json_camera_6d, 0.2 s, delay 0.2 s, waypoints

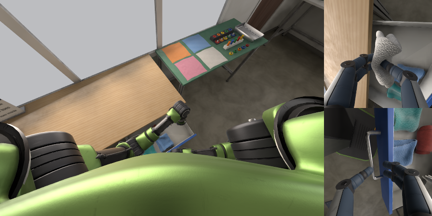R 83 361 786, -15 16 98, -49 -87 6, 22, tips 0 -20 146, 12 19 147, -12 19 147. L 89 75 824, -23 3 97, 47 88 8, 7, tips 0 12 144, 12 -12 146, -12 -11 147. Base. Head -5 66. Camera 1663, 0 -41 -91
{"right": {"position": [0.083, 0.361, 0.786], "rotation": [-0.856, 0.471, -0.213, -0.494, -0.867, 0.064], "gripper": 0.022, "thumb": [0.000, -0.020, 0.146], "index": [0.012, 0.019, 0.147], "middle": [-0.012, 0.019, 0.147]}, "left": {"position": [0.089, 0.075, 0.824], "rotation": [0.850, -0.478, 0.220, 0.472, 0.878, 0.084], "gripper": 0.007, "thumb": [0.000, 0.012, 0.144], "index": [0.012, -0.012, 0.146], "middle": [-0.012, -0.011, 0.147]}, "base": [0.000, 0.000, 0.000], "head": [-0.087, 1.150]}

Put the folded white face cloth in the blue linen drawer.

{"right": {"position": [0.082, 0.361, 0.786], "rotation": [-0.856, 0.472, -0.212, -0.494, -0.867, 0.064], "gripper": 0.022, "thumb": [0.000, -0.019, 0.146], "index": [0.012, 0.019, 0.147], "middle": [-0.012, 0.019, 0.147]}, "left": {"position": [0.092, 0.074, 0.829], "rotation": [0.863, -0.461, 0.208, 0.456, 0.887, 0.072], "gripper": 0.001, "thumb": [0.000, 0.004, 0.140], "index": [0.012, -0.003, 0.143], "middle": [-0.012, -0.001, 0.143]}, "base": [0.000, 0.000, 0.000], "head": [-0.086, 1.150]}
